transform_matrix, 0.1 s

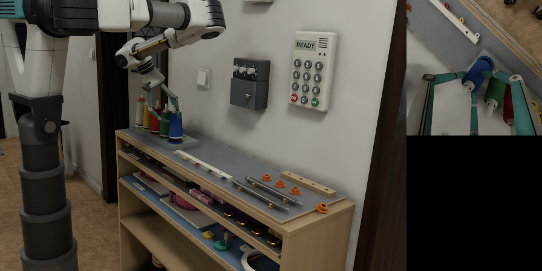R 546 11 132, 41 -27 -87, 10 96 -26, 44, tips 0 -28 198, 24 14 199, -26 15 199. Base. Camera -459 -1007 477, 73 63 -28, 66 -75 3
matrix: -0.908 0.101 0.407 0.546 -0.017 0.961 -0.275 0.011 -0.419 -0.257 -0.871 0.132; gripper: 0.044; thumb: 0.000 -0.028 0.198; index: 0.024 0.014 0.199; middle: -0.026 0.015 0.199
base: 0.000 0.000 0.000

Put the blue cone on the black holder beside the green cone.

matrix: -0.907 0.099 0.410 0.546 -0.018 0.962 -0.273 0.011 -0.421 -0.255 -0.870 0.122; gripper: 0.029; thumb: -0.001 -0.014 0.194; index: 0.009 0.007 0.195; middle: -0.006 0.000 0.192
